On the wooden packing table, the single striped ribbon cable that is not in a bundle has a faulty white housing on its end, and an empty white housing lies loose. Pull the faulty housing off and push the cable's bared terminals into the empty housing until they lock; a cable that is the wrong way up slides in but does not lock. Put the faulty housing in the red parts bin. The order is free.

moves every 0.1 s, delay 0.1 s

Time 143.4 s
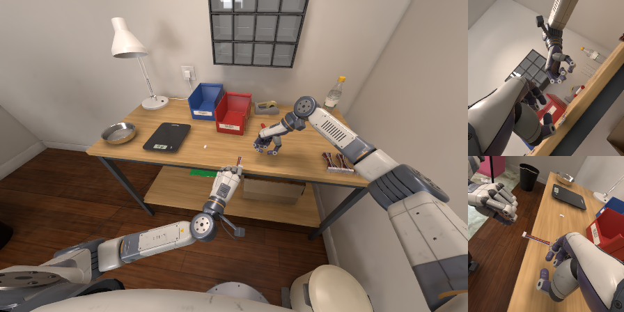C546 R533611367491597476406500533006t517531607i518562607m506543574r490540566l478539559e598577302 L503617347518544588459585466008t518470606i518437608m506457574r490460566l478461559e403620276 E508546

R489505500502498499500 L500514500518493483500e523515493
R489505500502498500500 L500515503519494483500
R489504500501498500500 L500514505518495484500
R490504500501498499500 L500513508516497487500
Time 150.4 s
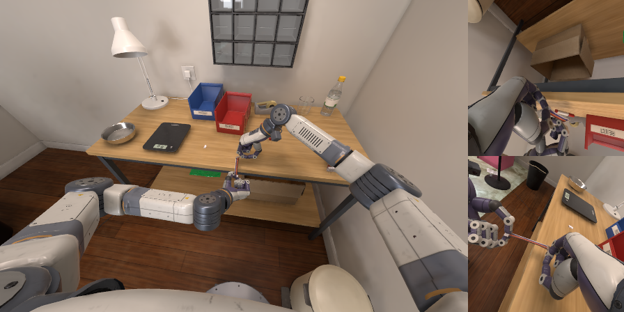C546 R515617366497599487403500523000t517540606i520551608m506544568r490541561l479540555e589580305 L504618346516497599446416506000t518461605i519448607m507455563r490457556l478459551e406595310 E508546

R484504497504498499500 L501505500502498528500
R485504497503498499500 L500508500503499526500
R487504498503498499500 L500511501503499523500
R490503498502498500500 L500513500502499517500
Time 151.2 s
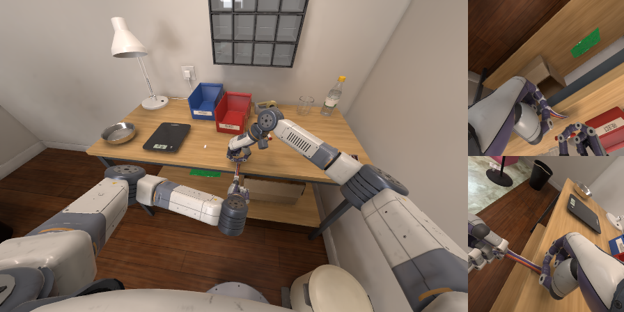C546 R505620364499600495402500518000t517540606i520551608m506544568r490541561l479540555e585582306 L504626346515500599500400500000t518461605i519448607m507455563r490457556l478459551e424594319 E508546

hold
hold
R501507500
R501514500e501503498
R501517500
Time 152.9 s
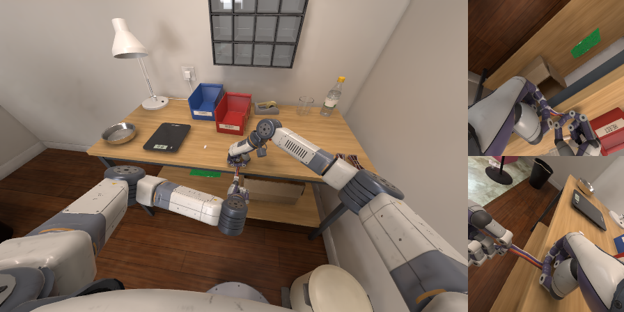C546 R505628365498600495402499518000t517540605i520550606m506544566r490542558l478541553e584585306 L504627347515500599500400500000t518461605i519448607m507455563r490457556l478459551e423595319 E508546

hold
R501512500m500501499
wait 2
L500506501508500499500
L500510502515499498500
L500513503519500498500
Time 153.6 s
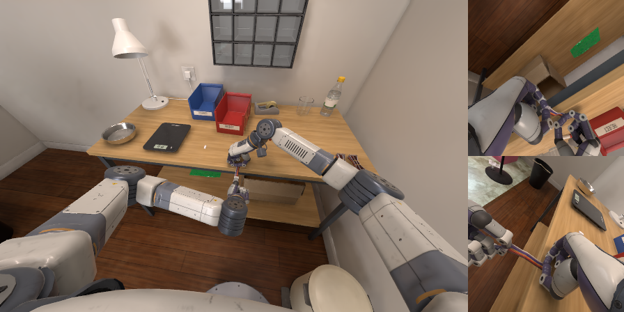C546 R505628365498600496402499518000t517540605i520550606m506545563r490543556l478542551e584585306 L504627347515496599499400496000t518461605i519448607m507455563r490457556l478459551e424595319 E508546

L500512504520500497500
L500512505520500497500
L501511506520500497500e510510496
L501511507519500498500e511509497
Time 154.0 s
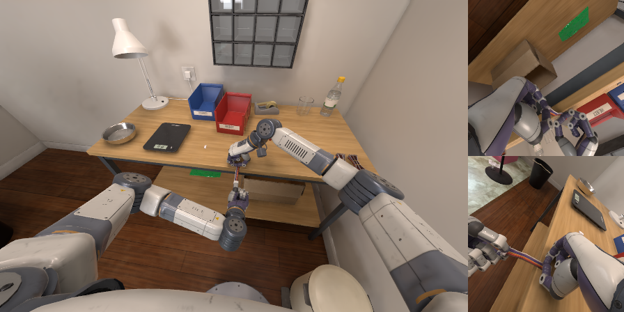C546 R505628365498600496402499518000t517540605i520550606m506545563r490543556l478542551e584586306 L504630348513469594495405469000t518461605i519448607m507455563r490457556l478459551e426601316 E508546

R501513500 L501511507519500498500e512509496
L501511508519500497500e513510495
L501510509519500497500e514510495
L501509510519500497500
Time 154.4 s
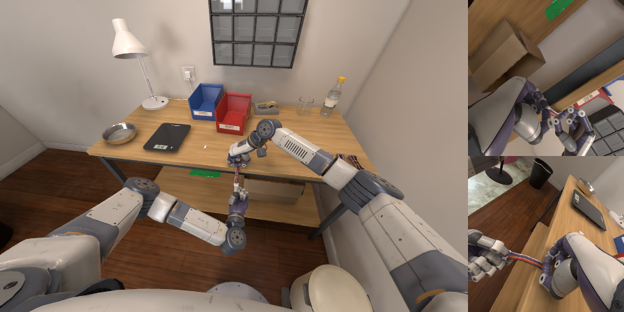C546 R505628365498600496402499518000t517540605i520550606m506545563r490543556l478542551e584586306 L505633349512447584492415447000t518461605i519448607m507455563r490457556l478459551e431605314 E508546

L501509510519500497500e513514491
L501508511519500497500e513517488
L501508511519500498500e515516488
L501507511519500498500e518515488
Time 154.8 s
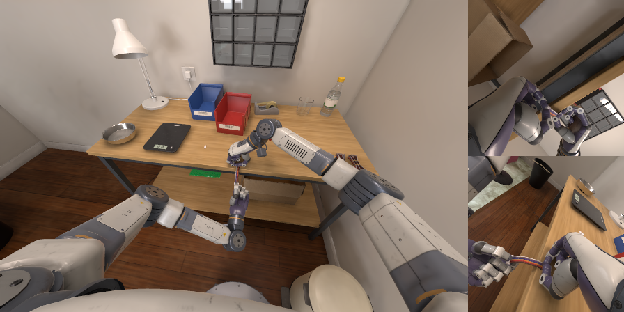C545 R505628365498600496402499518000t517540605i520550606m506545563r490543556l478542551e584586306 L505636352509423563488436424000t518461605i519448607m507455563r490457556l478459551e437610311 E508546

L501506512518500497500t504479487i505521483e519515486
L502505512518500497500e522516484
L502505512517499498500e524515484
L501504508511499499500e517511488
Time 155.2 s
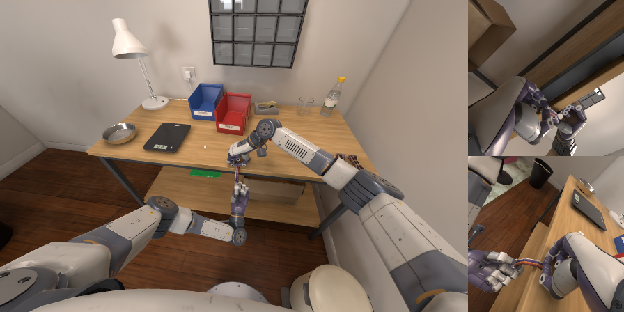C546 R505628365498600496402499518000t517540605i520550606m506545563r490543556l478542551e584586306 L506638354506408540486460409000t518461605i519448607m507455563r490457556l478459551e445617305 E508546

L500505504e507507491
L499510499500500500500e503508489
L499516496
L499515496i505521481
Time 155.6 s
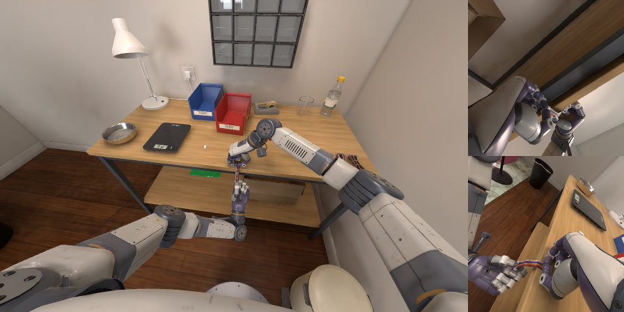C546 R505628365498600496402499518000t517540605i520550606m506545563r490543556l478542551e584585306 L506639355504405529486470406000t518461606i519448608m507455563r490457556l478459551e450621300 E508546

Lt503479483
hold
hold
L499513496497500500500
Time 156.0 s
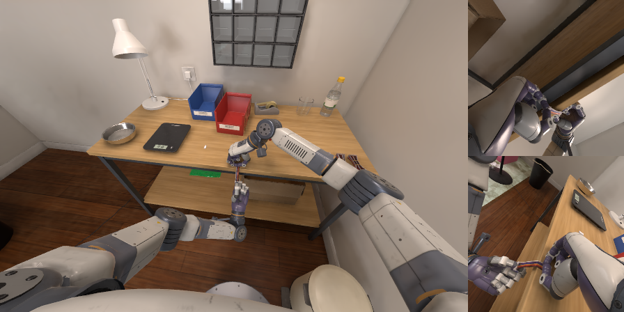C545 R505628365498600496402499518000t517541605i520550606m506545563r490543556l478542551e584586306 L506640355504404529486471405000t518461607i519448610m507455563r490457556l478459551e451622299 E508546

L499515496
L499517495496500501500
L499518494496500501500t504476480i506524477
L499519493496501501500
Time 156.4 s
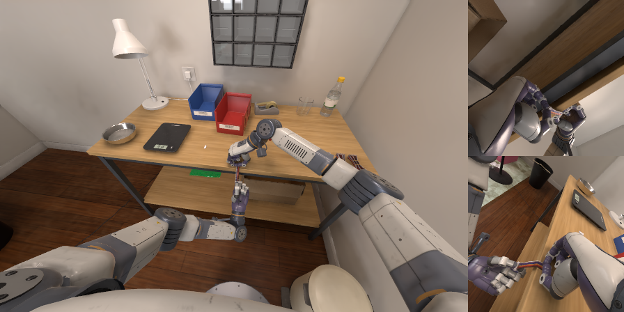C545 R505628365498600496402499518000t517541605i520550606m506545563r490543556l478542551e584586306 L506640356504405531486469406000t518461608i519448610m507455563r490457556l478459551e451622299 E508546

L499520493496501501500
hold
hold
L498521493497500500500t504475478i507525475
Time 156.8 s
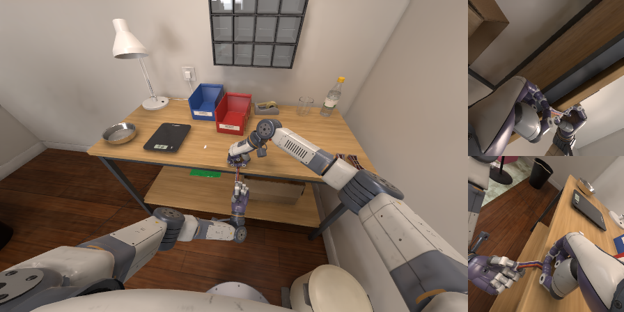C545 R505628365498600496402499518000t517541605i520550606m506545563r490543556l478542551e584586306 L506641356505406532486467407000t518461609i519448611m507455563r490457556l478459551e449622300 E508546

hold
L499522493
L499522493497500501500
L499523492
hold
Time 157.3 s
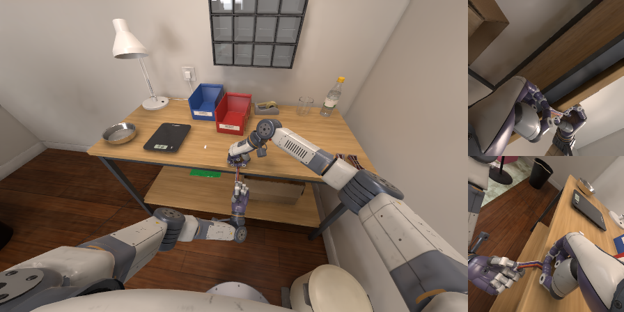C545 R505628365498600496402499518000t517541605i520550606m506545563r490543556l478542551e584586306 L506641356504406532486467407000t517460609i519448612m507455563r490457556l478459551e450622299 E508546

R501514500 L498524492
hold
hold
L499524491
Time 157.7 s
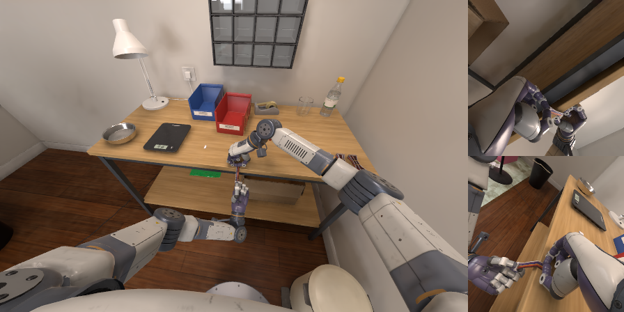C545 R505628366498600496402499518000t517541605i520550606m506545563r490543556l478542551e584586306 L506641356505405532487467406000t517460610i518448612m507455563r490457556l478459551e450622299 E508546

L499525491
hold
L498526491
L498526491496501501500
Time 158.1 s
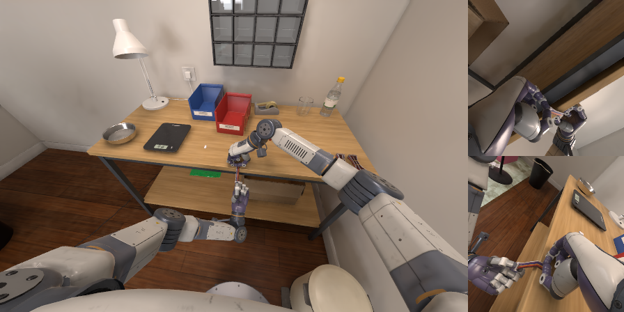C545 R505628366498600496402499518000t517541605i520550606m506545563r490543556l478542551e584586307 L506641356504405532487467406000t517461610i518448612m507455563r490457556l478459551e450622299 E508546

hold
L498527491496500501500
hold
hold
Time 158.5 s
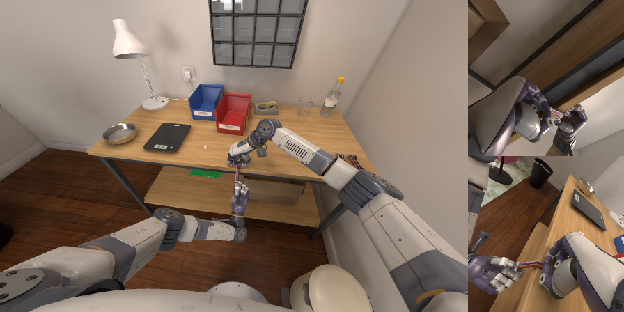C545 R505628366498600496402499518000t517541605i520550606m506545563r490543556l478542551e584586307 L506641356505406533487467407000t517461610i518448613m507455563r490457556l478459551e450622299 E508546

Lt505474477i508527469
R501514501
L498522493
Lt500501501i501502495m500501502r500501502l501500502
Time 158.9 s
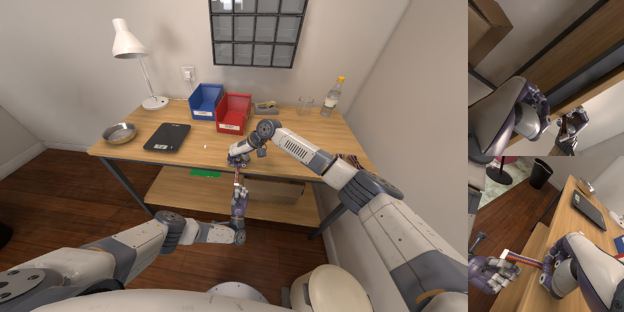C545 R505628365498600496402499518000t517541605i520550606m506545563r490543556l478542551e584585306 L505646353505407535486464408000t517455605i518447612m507455563r490457556l478459551e451623297 E508546

Lt503486492i504518485m500501504r500501504l501501503
Lt504480486i506523478m500501503r500501502l500501502
L500501500498500500500t504479485i506524477m500500501
L499499492491500501500t503488492i504517486m500500502r500501501l500500501
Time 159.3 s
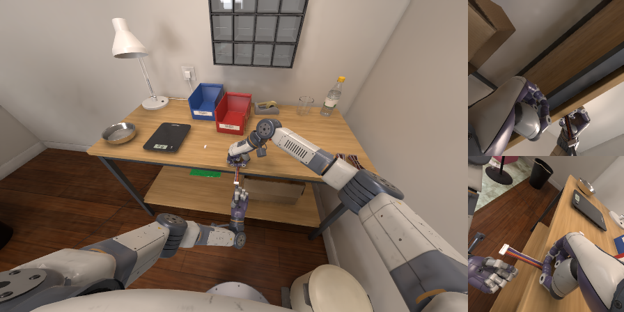C546 R505628365498600496402499518000t517541605i520550606m506545563r490543556l478542551e584585306 L505647352505407536487464408000t517455604i519446610m507456566r490458559l478460553e452624295 E508546

L497495484485500502500t502503500i501502494r500500503l501502503
L496492480482500502500t501513503i499492498m500501507r500501504l501501506
L497492481482500503500t500514503i499491498
L497492483482500503500i499492501m500500505r500500502
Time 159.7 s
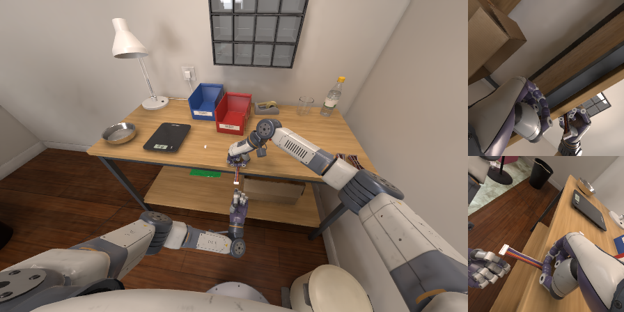C545 R505628365498600496402499518000t517541605i520550606m506545563r490543556l478542551e584586306 L504645346507416554488446417000t518462606i519443607m507457570r490459562l479461557e440623297 E508546

L497492484482500503500t500504500r500500502
L498491486482500502500m500500502r500500502e479494502
L499491488482500502500r500500502
L499490491482500503500r500500502
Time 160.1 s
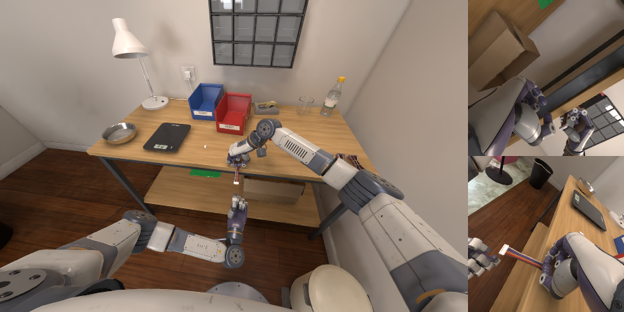C545 R505628365498600496402499518000t517541605i520550606m506545563r490543556l478542551e584586306 L503641340510433573490426434007t518469607i518437608m507457574r490459564l479461559e429621297 E508546

L498490492482500503500
L498490493482500503500r500501501
L499490494481500502500
L499490495481500502500
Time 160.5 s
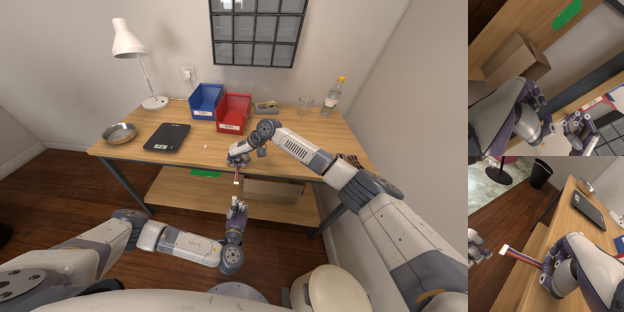C545 R505628365498600496402499518000t517541605i520550606m506545563r490543556l478542551e584586306 L503638337513455588494411455007t518469607i518437608m507457574r490460566l479461559e423619297 E508546

L499489496482500502500
L499489497482500503500
L500488498482500503500
L500488501484500502500e502493509
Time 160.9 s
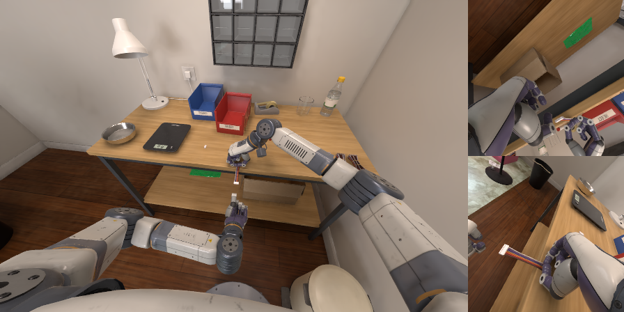C545 R505628365498600496402499518000t517541605i520550606m506545563r490543556l478542551e584586306 L503634335514479597497402480007t518469607i518437608m507457574r490460566l479461559e420617298 E508546

L501489504487500502500
L501491509492500501500
L502493512
L501497510
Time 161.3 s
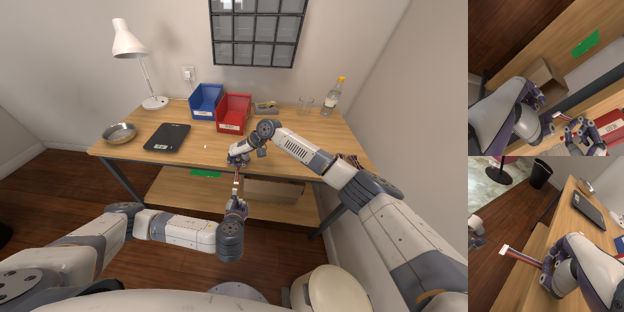C545 R505628365498600496402499518000t517541605i520550606m506545563r490543556l478542551e584586306 L503630336515495599499400495007t518469607i518437608m507457574r490460566l479461559e421615302 E508546

hold
hold
L500501502
hold
hold
L500503503
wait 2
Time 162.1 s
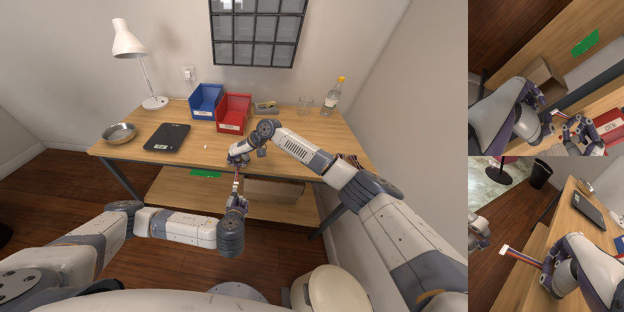C545 R505628365498600496402499518000t517541605i520550606m506545563r490543556l478542551e584586306 L503629338515494599499400494007t518469607i518437608m507457574r490460566l479461559e421614303 E508546

hold
L503502514501500500500
L506502525503500500500
L506501524
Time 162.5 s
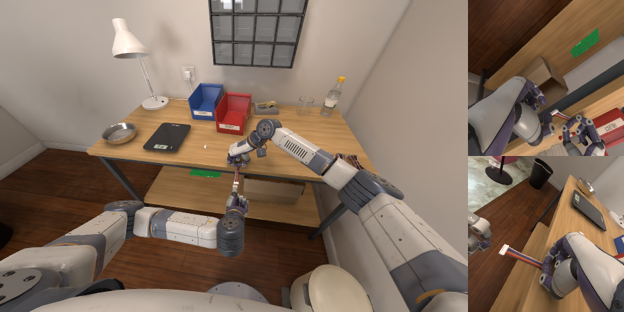C545 R505628365498600496402499518000t517541605i520550606m506545563r490543556l478542551e584586306 L503629339515494599499400494007t518469607i518437608m507457574r490460566l479461559e421613303 E508546

L503501515501500500500
L501501510
L501501509
L501501509
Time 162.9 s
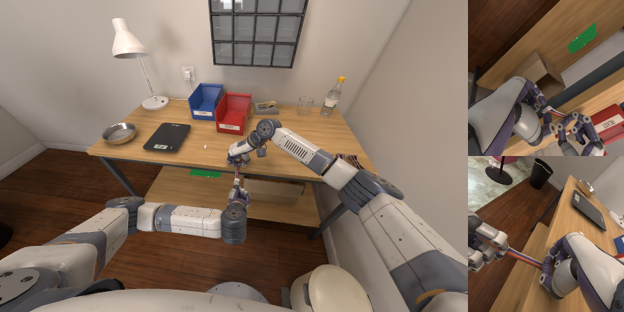C545 R505628365498600496402499518000t517541605i520550606m506545563r490543556l478542551e584586306 L505629346514491599499400491007t518469607i518437608m507457574r490460566l479461559e422612305 E508546

L501501508
L501501506
hold
hold
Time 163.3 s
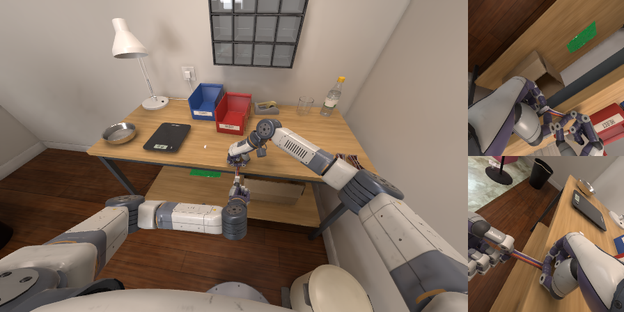C545 R505628365498600496402499518000t517541605i520550606m506545563r490543556l478542551e584586306 L505629349514491599499400491007t518469607i518437608m507457574r490460566l479461559e422611306 E508546

hold
Lt500495500i501505500
hold
Li501505500
Lt500503500i500505500
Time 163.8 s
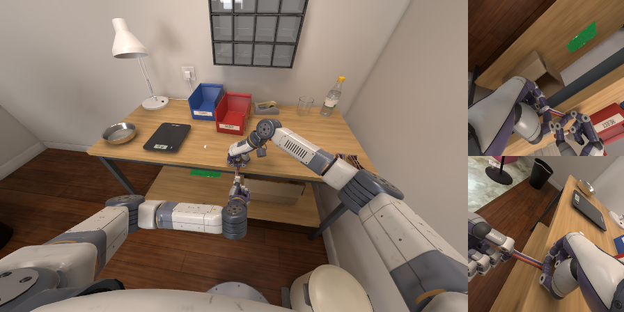C545 R505628365498600496402499518000t517541605i520550606m506545563r490543556l478542551e584586306 L506629349515491599499400491001t518465607i519441608m507457575r490460566l479461559e422611306 E508546

Li500505500
Li500505500
Lt500498499i500502499
Lt501489495i502508494m500500498r500500498l500500499
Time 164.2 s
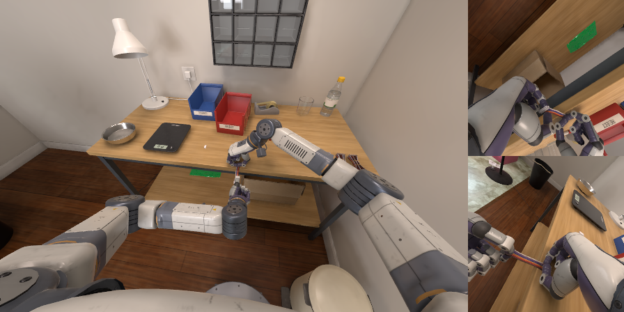C545 R505628365498600496402499518000t517541605i520550606m506545563r490543556l478542551e584586306 L506629349515491599499400491001t518468607i519447608m507457575r490460566l479461559e422611306 E508546

Lt500495500i500502500m499500500r499500500l500500501
Lt500499500i500500501r499500500
Lt501492495i501507496m500500499r500500499l500500499
Lt502483489i503515488m500500497r501500497l501500497
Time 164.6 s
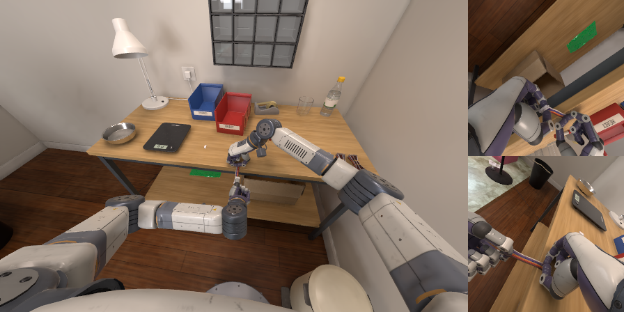C545 R505628365498600496402499518000t517541605i520550606m506545563r490543556l478542551e584586306 L506629349515491599499400491000t518464606i520449607m506457574r489460566l479461560e422611306 E508546

Lt503479485i505518484
Li504517485m500500497r500500497l501499497
Lt502479486i504519485m500500497r500500497
L499502502501500499500t502483490i504516489m500500497l500500498
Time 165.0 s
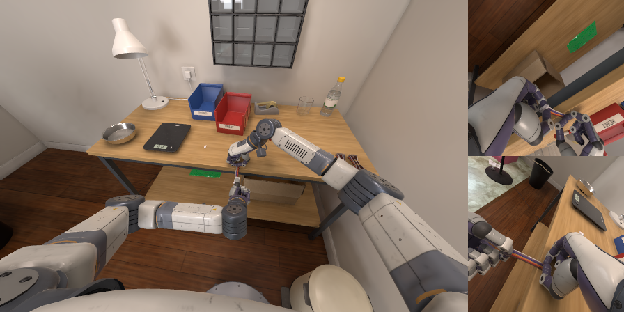C545 R505628365498600496402499518000t517541605i520550606m506545563r490543556l478542551e584586306 L506629349515491599499400491000t518463605i520450607m506456571r490460562l479460556e422611306 E508546

L499505503507500499500t501487493i502512492m500500497r500500497l500500498
L500509505514500498500t501489494i502510493m500500497l500500498
L500511507518500497500m500500497r500499497l500499498
L500510507518500497500t501488494i502511492m500500497l500499498
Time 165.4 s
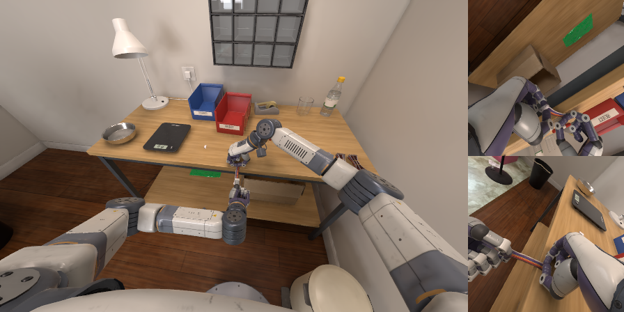C545 R505628365498600496402499518000t517541605i520550606m506545563r490543556l478542551e584586306 L506630350514478597497402478000t518463605i520450607m506456567r491460559l479460553e422612304 E508546

L500510508518500497500t502486492i503513490m500500497l500499498
L501510508519500498500t502483491i503515489m500499498r499499499
L501509509519500498500t502481489i504517486m500499498r499499499l500499499
L501508510519500497500t503479487i505519484
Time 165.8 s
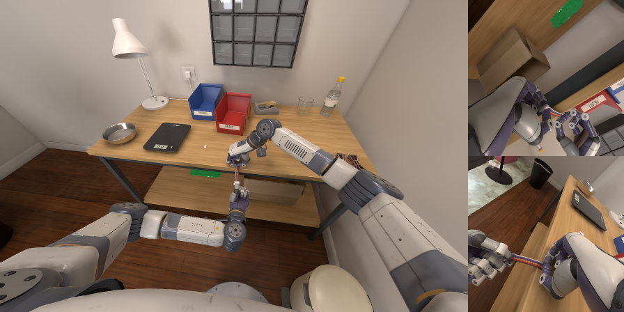C545 R505628365498600496402499518000t517541605i520550606m506545563r490543556l478542551e584586306 L506633351513453587493412454000t518463605i520450607m506456563r490459557l478459551e423615302 E508546

L500507510518500497500t503477485i505520482r500499499
L501506510518500497500r500498499
L501506511518500497500e517503502
L501506511519500497500e519502503
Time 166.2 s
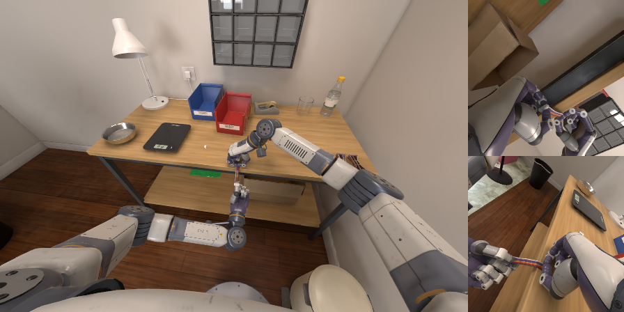C545 R505628365498600496402499518000t517541605i520550606m506545563r490543556l478542551e584586306 L506635353511432572490427433000t518463606i519450607m506455563r490457556l478458551e427618300 E508546

L501505512519500497500
L501504512518499497500
L501504512518499497500
L501503511517500498500
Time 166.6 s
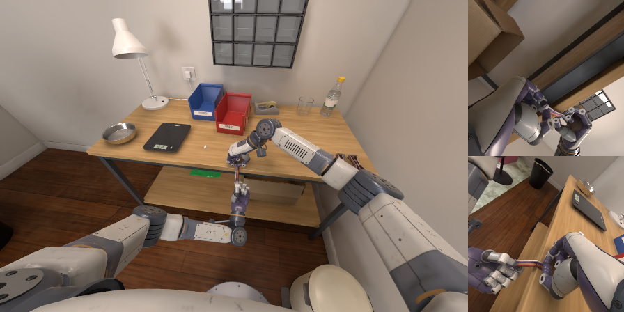C546 R505628365498600496402499518000t517541605i520550606m506545563r490543556l478542551e584586306 L506637355507415552487448416000t518463606i519450607m506455563r490457556l478458551e436620300 E508546

L500503508511500499500
L500504504t503479487i505519483
L499510499t502481489i504518485
L499515496t502484490i504516486
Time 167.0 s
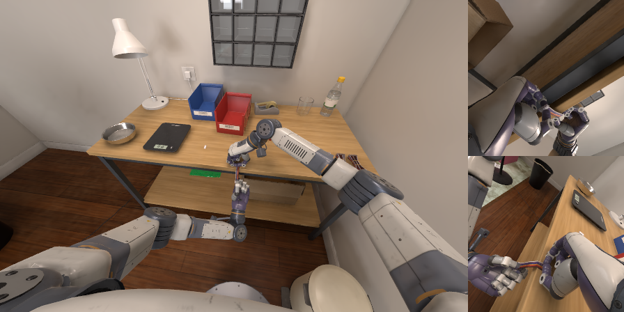C546 R505628365498600496402499518000t517541605i520550606m506545563r490543556l478542551e584586306 L506638357506408539487460409000t518462606i519450608m506455563r490457556l478458551e443621300 E508546

L499516496t501488493i503513489m500499499r500500499l500500499
Lt502485489i503514488m500499500
Lt503482487i504516486
Lt503480485i504518484
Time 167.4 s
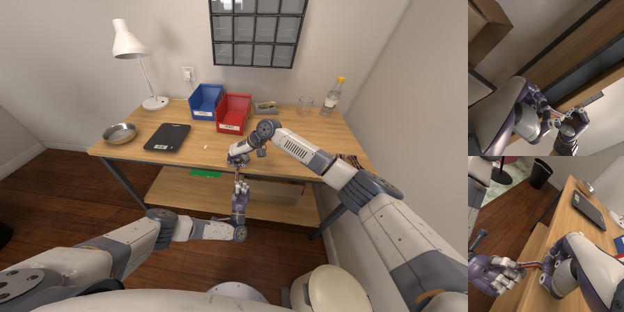C545 R505628365498600496402499518000t517541605i520550606m506545563r490543556l478542551e584586306 L506639357506408539487461409000t517463608i519450609m506454562r490457555l478458550e445622299 E508546

Lt504478482i505520481l500500501
L499513497t504477482i505521480r500500501
L499515496t504475481i506523478
L499517496
